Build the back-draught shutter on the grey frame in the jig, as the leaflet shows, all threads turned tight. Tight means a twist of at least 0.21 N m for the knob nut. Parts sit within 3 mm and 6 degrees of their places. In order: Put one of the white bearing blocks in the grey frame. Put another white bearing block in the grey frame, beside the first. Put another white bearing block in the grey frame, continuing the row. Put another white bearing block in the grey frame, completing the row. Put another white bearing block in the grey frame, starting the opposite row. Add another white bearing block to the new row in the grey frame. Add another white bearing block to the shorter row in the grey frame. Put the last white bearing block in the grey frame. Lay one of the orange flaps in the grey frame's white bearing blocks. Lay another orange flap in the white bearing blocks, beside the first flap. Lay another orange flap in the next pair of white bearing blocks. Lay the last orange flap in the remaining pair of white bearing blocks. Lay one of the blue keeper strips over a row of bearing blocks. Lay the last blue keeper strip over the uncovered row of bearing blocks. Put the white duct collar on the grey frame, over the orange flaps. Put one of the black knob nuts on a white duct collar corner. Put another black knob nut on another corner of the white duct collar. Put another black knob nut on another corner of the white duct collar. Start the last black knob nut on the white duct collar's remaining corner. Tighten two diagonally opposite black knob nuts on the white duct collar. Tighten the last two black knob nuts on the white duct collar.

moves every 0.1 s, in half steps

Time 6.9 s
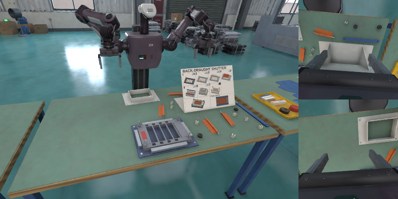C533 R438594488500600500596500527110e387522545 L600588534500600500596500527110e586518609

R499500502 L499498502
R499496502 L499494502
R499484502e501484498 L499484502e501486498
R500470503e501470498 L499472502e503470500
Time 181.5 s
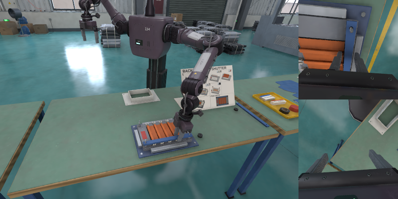C533 R399562522500600500587500451110e404489599 L540651391485599496526500404033e582546452

L502482504500498500500
L506466505501494498500
L528452519503486497500
L555446537505478497500
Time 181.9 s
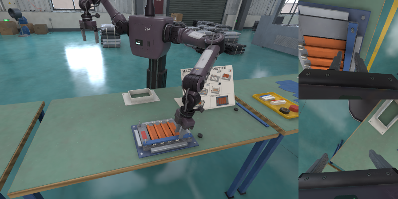C533 R399562522500600500587500451110e404489599 L542645393486599496532501405033e586544455

L577460548505474497500
L588478554504472495500
L592492558504472495500
L591496557504472495500
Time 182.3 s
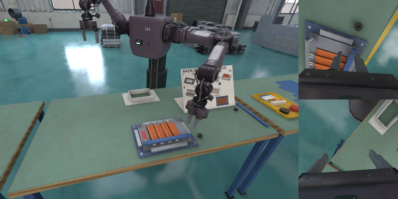C533 R399562522500600500587500451110e404489599 L561639404490599497551502414033e601544467

L591498557505472494500
L591498557505472494500
L591500557504472495500
L591500557504472495500e532522567
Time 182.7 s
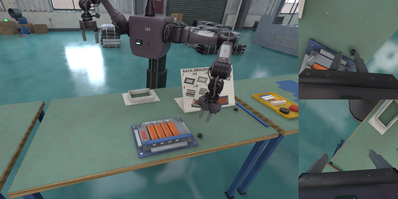C533 R399562522500600500587500451110e404489599 L582639416494600498568503427033e612546482

L591500557504472495500e530520566
L589500556502472494500e526500562
L592500558504472493500e520484559
L591498557502472494500e518474553
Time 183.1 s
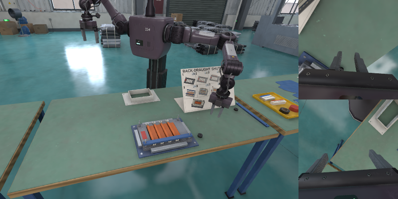C533 R399562522500600500587500451110e404489598 L600639427498600500581502442033e618548497

L589500556501472496500e512464550
L591500557500472497500e508470546
L591500554500472500500e508480546
L591502557500472500500
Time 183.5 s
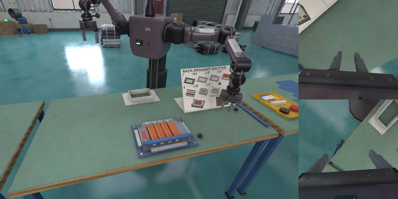C533 R399562522500600500587500451110e404489598 L620639439500600500592500461033e620541508

L589504556500472500500
L588504557500472500500
L589504556498472499500
L589506559500472500500e502504523
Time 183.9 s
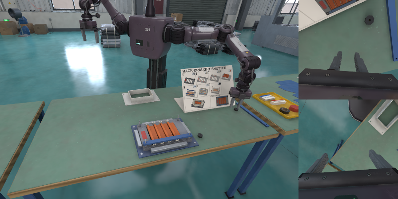C533 R399562522500600500587500451110e404489598 L643641452500600500599500484033e621539516

L589506556500472500500e501510511
L589508556501472498500
L589514556500472497500
L586518553498472499500
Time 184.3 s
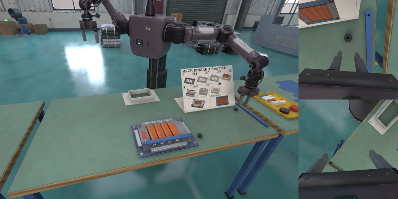C533 R399562522500600500587500451110e404488598 L663643465500600500600500506033e621541517

L579532549500472500500e499536470
L567544545500474500500e499548462
L543542527498480499500
L518532513500488497500
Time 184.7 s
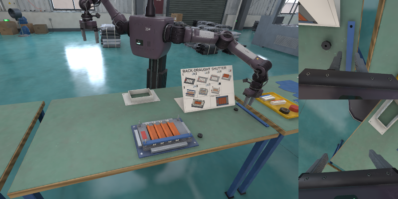C533 R400562522500600500587500451110e404489598 L677652473499600500597501525033e620550510

L503518505501494498500
hold
hold
hold
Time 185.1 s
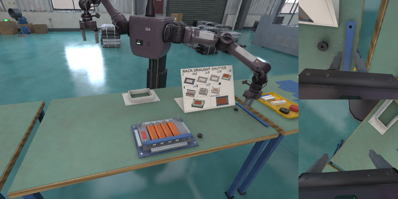C533 R399562522500600500587500451110e404489598 L678655474500600500596500527033e620552508

L499512502498502499500
L498526499
L498530499
L497526500
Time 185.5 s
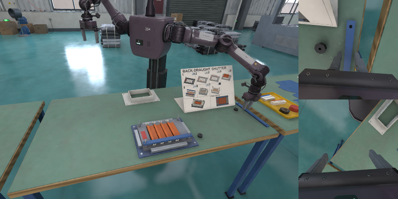C533 R399562522500600500587500451110e404489598 L678659473500600500596500526033e619554507

L497514503
hold
L500498503
hold
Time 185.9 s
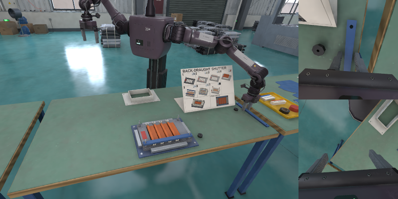C533 R399562522500600500587500451110e404489598 L678662473500600500596500527033e619556506

L499498502
L499498502500500500467
hold
hold
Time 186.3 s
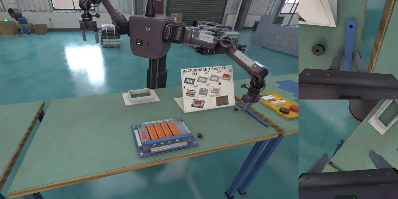C533 R399562522500600500587500451110e404489598 L678662473500600500596500527033e619556506

hold
hold
hold
hold
hold
